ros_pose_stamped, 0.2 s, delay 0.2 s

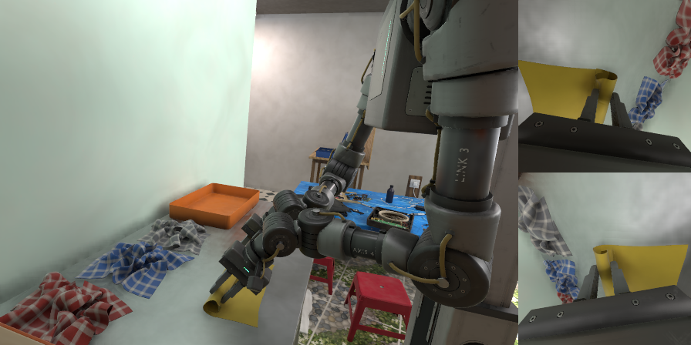R 426 -50 33, 59 4 -81, -80 -6 -59, 23. L 412 136 34, 59 5 -81, 81 7 59, 23. Base. Camera 201 670 452, 25 -94 -21, -96 -27 8
right_pose: {position: {x: 0.4259, y: -0.0496, z: 0.0332}, orientation: {x: -0.696, y: 0.648, z: -0.211, w: 0.228}}
right_gripper: {position: 0.0229}
left_pose: {position: {x: 0.4121, y: 0.1365, z: 0.0341}, orientation: {x: 0.644, y: 0.700, z: 0.227, w: 0.210}}
left_gripper: {position: 0.0229}
base: {forward: 0.0000, left: 0.0000, turn_left: 0.000}

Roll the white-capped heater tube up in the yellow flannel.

right_pose: {position: {x: 0.4256, y: -0.0502, z: 0.0293}, orientation: {x: -0.669, y: 0.622, z: -0.277, w: 0.297}}
right_gripper: {position: 0.0200}
left_pose: {position: {x: 0.4116, y: 0.1366, z: 0.0310}, orientation: {x: 0.620, y: 0.672, z: 0.297, w: 0.275}}
left_gripper: {position: 0.0209}
